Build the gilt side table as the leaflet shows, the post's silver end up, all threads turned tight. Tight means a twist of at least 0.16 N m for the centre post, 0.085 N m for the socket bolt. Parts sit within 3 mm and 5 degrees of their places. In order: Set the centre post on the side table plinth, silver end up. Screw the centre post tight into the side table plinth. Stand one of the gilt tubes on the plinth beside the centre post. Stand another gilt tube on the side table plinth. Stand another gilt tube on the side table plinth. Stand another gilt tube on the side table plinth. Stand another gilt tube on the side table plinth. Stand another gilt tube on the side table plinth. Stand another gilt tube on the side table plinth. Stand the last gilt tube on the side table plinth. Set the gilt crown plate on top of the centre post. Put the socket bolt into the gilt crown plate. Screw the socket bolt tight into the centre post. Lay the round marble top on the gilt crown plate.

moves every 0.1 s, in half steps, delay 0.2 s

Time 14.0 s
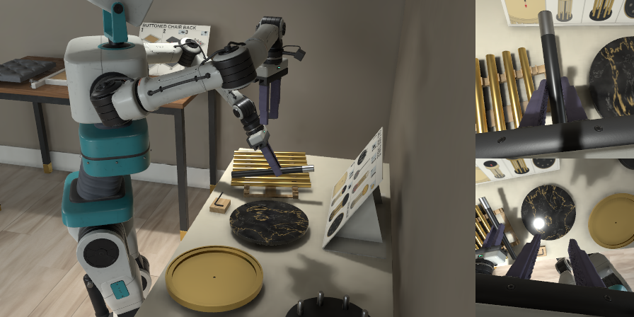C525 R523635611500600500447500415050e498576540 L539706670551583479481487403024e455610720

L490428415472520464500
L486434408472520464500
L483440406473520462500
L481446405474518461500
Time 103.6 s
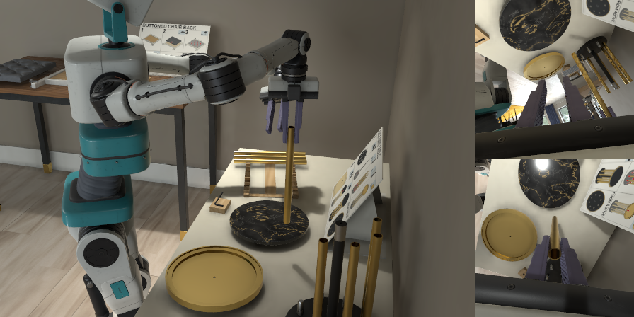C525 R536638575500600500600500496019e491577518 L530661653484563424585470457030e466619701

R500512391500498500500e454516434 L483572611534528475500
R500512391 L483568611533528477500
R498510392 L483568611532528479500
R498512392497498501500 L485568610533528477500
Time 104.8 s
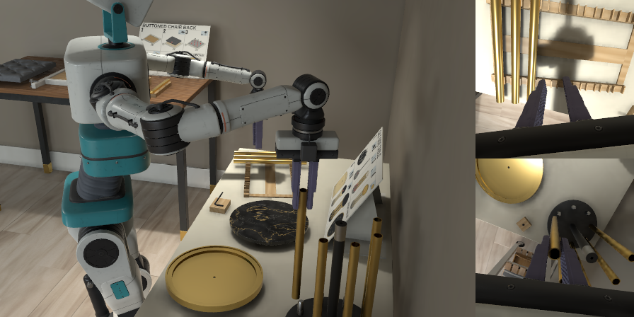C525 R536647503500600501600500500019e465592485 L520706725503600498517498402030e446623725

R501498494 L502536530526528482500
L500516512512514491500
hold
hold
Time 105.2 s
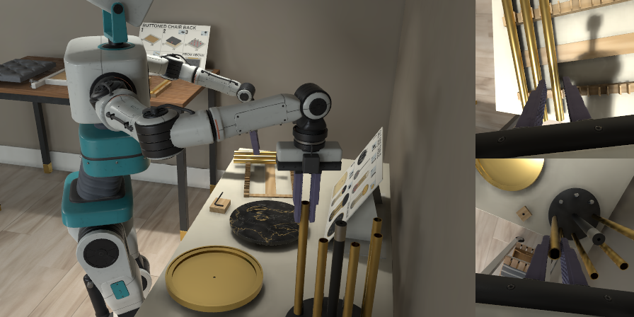C525 R535648495500600500600500501019e462593484 L520715734518597516495518402030e437627730

hold
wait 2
R500496500
hold
hold
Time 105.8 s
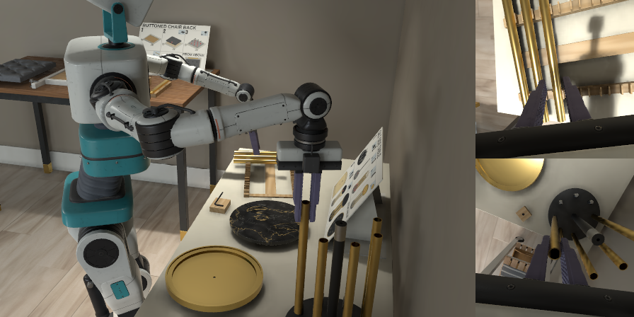C525 R536648495500600500600500501019e462593484 L520714734519597517495518402030e436627731

hold
R500510500 L501522503
R500520500 L502542505
R499522497e496498498 L500550509
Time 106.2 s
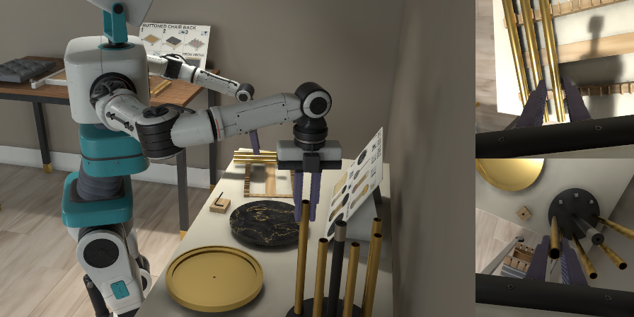C525 R536648495500600500600500501019e462593484 L521715734519597517495518402030e436627731

R498520499 L501546510
R500520500 L501544507
R500522500 L501536507
R500514500 L500520504
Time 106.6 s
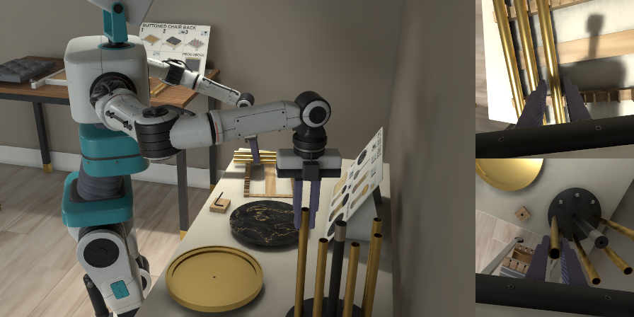C525 R536653494500600500600500501019e462593483 L521726735519597516495518402030e438631727

hold
hold
hold
R500512500 L500500500500500500470
R500526500
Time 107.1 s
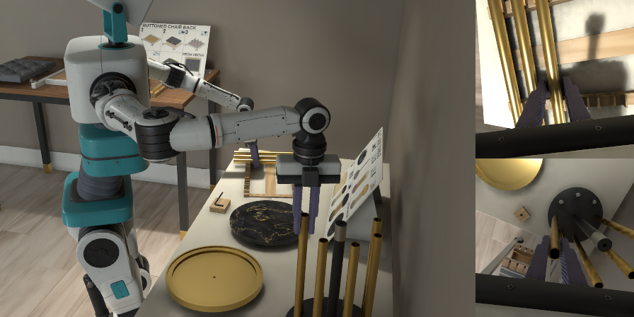C525 R536656494500600500600500501019e462594483 L521729736519597517495518402030e439633725

R500532500
R500528500
R499518502
R500508500500500500517
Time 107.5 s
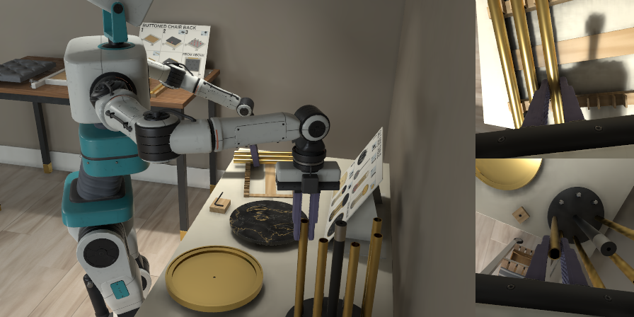C525 R536660494500600500600500501019e461595483 L521729736519597517495518402019e439633725

hold
hold
hold
R500492500500500500514 L500494500
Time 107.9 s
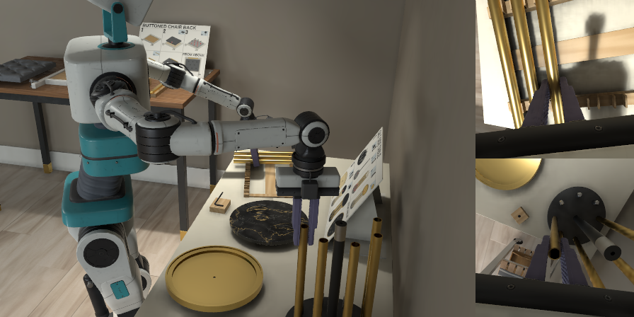C525 R536663494500600500600500501026e461596483 L521729736519597517495518402019e439633725

R500450500 L500462500e496476516
R501410507 L501428498497498501500
R498418545503500499500 L498422492487486507500
R497448585507502499500 L495434479477474513500
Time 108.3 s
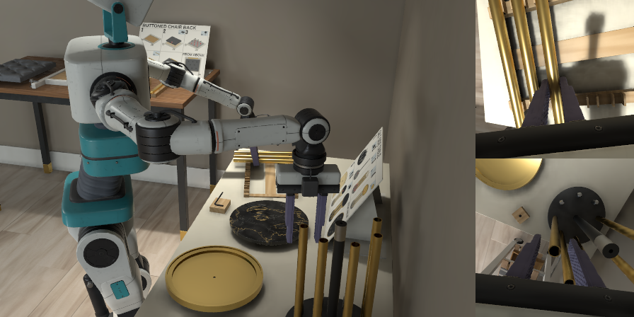C525 R536659494500600500600500501050e461595483 L521726736519597517495518402019e439631727

R501470607509502500500 L498438458472468519500
R499480615e530480521 L497438439468466521500
R498486617504500502500e532478524 L498438419466466520500
R499486618506500501500e535480528 L501440407466466520500
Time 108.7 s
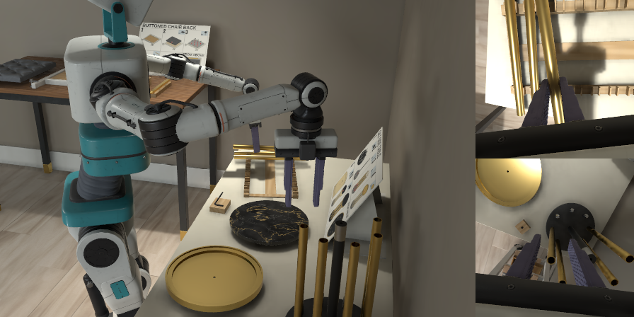C525 R536645510501600504600499500050e465592485 L520711731508600504511503401019e442625728

R500488616e538476534 L504440397468466521500
R499490615504500500500 L506442389467468523500
R500488616504500500500 L508446386467470523500
R498488617506500501500 L510450382468470521500
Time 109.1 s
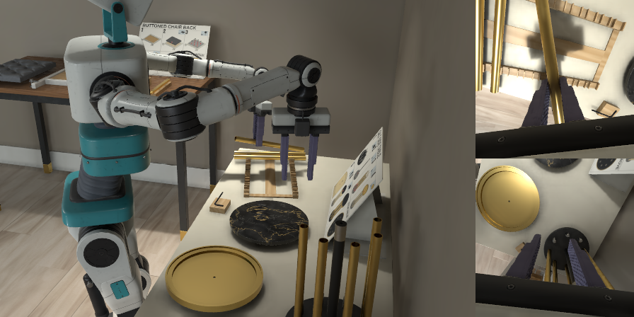C525 R535642536500600506600500500050e473586492 L520698711494598479538483409019e450622722

R499488618 L512450381468470521500e527498467
R499490615504500500500 L514452382465470522500e525500466
R500488616505500498500 L518454383465470522500
R499490615505500498500 L518456383466470525500
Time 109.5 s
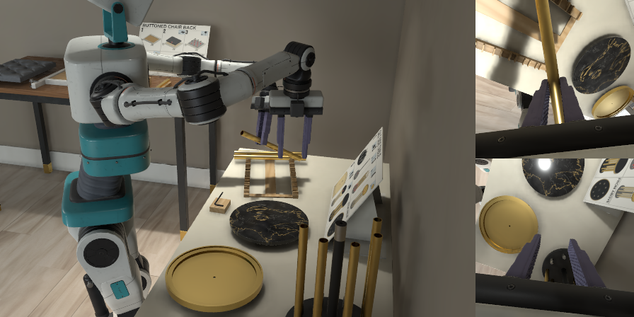C525 R535640562500600509600500500050e483582503 L522686685485587453561471427019e457622714

R499490615504500500500 L521456386466472525500
R500488616504500500500e531480581 L522458393466472525500
R500488616505502498500 L523460403466470525500
R498488617 L522460414465470527500
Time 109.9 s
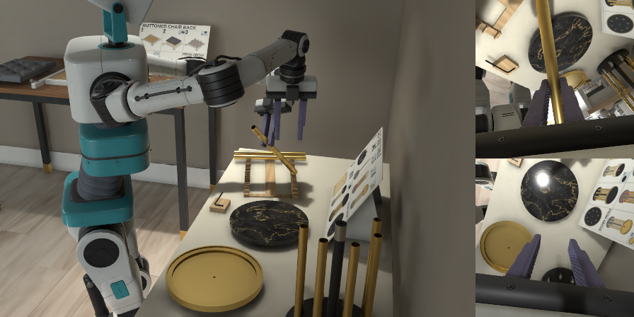C525 R535637588500599512600500500050e492578519 L526676659484568429581469451019e462624704

R498488617504500500500 L521462425467470527500
R500488616504500500500 L521462436467470527500
R500488616505500498500 L518462451467472527500e481534506
R500488609505500498500 L515460465469472528500
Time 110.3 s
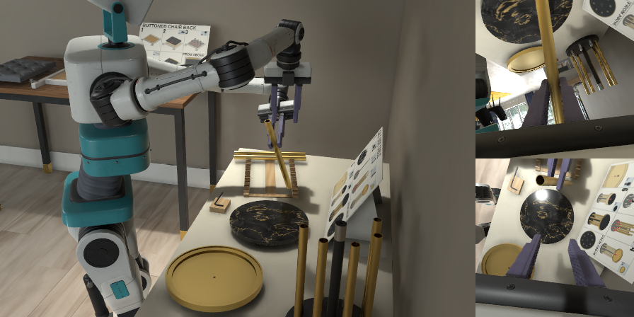C525 R534635614500599514600500499050e497575540 L531668640490545411595478478019e463630699

R500492566 L511454481476478523500
R500498521 L505442491482484515500
R501500498 L502434496491492509500
R502498496503500499460 L500434500496498503500
